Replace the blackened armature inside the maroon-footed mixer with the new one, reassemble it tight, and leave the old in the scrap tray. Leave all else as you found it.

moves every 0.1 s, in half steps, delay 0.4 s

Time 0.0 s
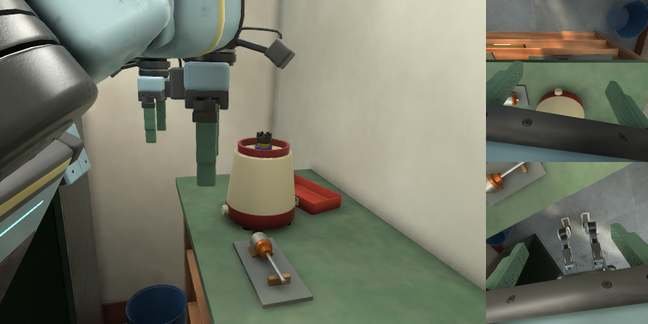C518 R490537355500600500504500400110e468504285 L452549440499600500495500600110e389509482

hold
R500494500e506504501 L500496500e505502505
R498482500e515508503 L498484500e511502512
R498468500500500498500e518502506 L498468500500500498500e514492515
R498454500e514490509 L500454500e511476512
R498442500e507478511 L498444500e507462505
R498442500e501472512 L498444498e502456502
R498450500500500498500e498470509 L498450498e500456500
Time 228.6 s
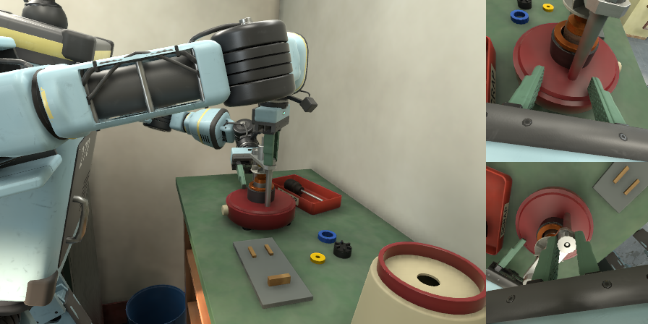C518 R518561439500600500453500412022e503505364 L511586464515545412401499483060e431555540

R501504504500608500500
R501504504500608500500
R503504503500608500500e495482505
R503504503500608500500
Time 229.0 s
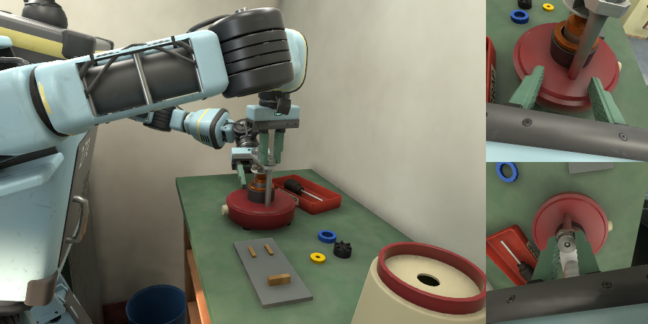C518 R518561439500600500404500473022e503502364 L511586464515545412401499483060e431554540

R503504503500608500500
R503504503500608500500
R503504503500608500500
R505504503500608500500e489476507
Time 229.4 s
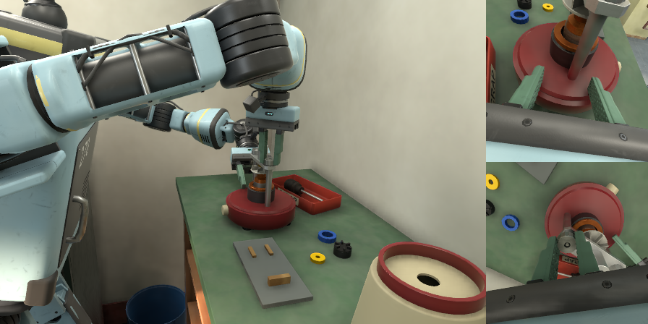C518 R517561439500600500413500550022e502499365 L511586464515545412401499483060e431554540

R504504501500608500500
R504504501500608500500
R504504501500608500500
R504504501500608500500
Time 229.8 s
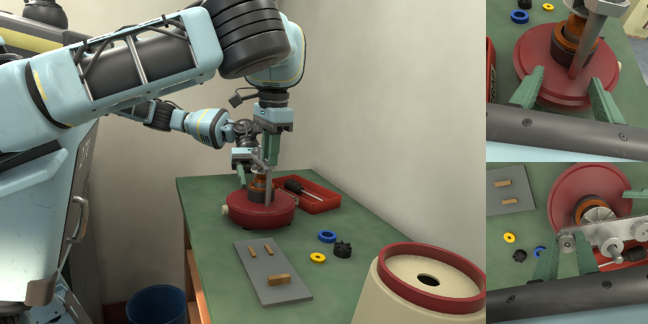C518 R517561439500600500475500597022e500495366 L511586464515545412401499483060e431555540

R504504501500608500500
R504504499500606500500
R504504499500590500500
R504504499498568500500
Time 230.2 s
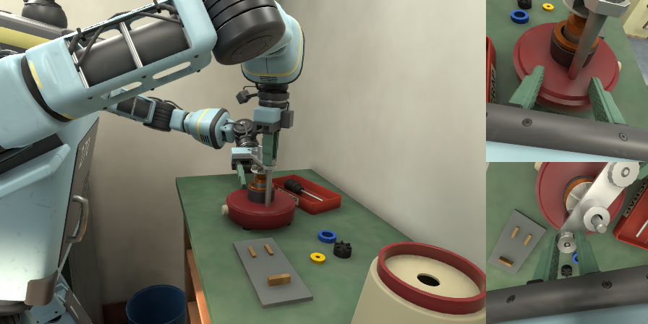C518 R517561440500600500551500586022e498490367 L511586464515545412401499483060e431554540

R504504499498538500500
R504504499500514500500
hold
hold
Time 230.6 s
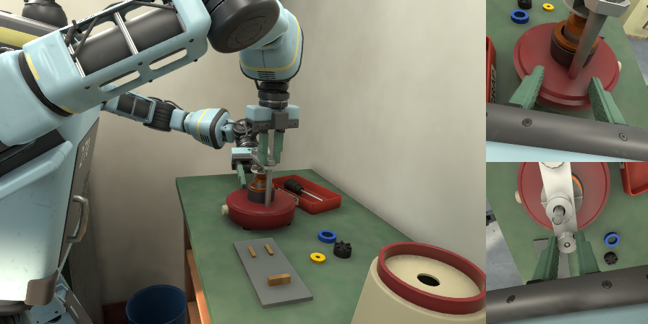C518 R518561440500600500595500532022e496486369 L511586464515545412401499483060e431554540

R504504499500498500510
hold
R502502500
R500500500500500500500
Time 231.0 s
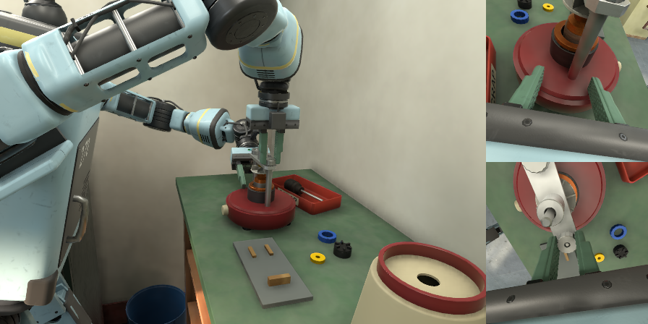C518 R518561440500600500598500521022e495485369 L511586464515545412401499483060e431554540

R500500502500496500500
R500502502500474500500
R502502502498446500500e504508499
R502502500500416500500
